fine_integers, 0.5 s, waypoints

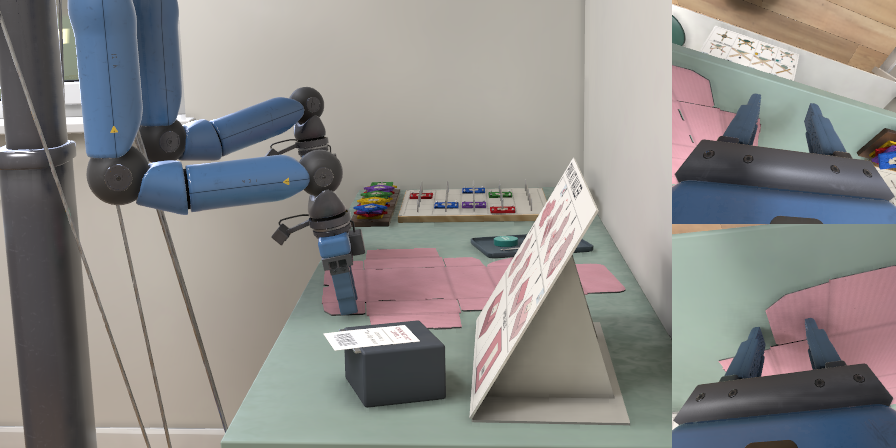R 421 -139 22, 17 7 -98, 0 100 7, 52. L 372 353 82, 12 -4 -99, 0 100 -4, 57. Base. Camera 434 -1919 517, -2 98 -20, 100 1 -4
42142,-13884,2206,151,29656,1005,5200,37190,35275,8213,-4,30210,-646,5701,0,0,0

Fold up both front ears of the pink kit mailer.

42153,-13882,2179,151,29658,1005,4600,41602,23395,5336,-21,29722,-973,4401,11,-8,-5
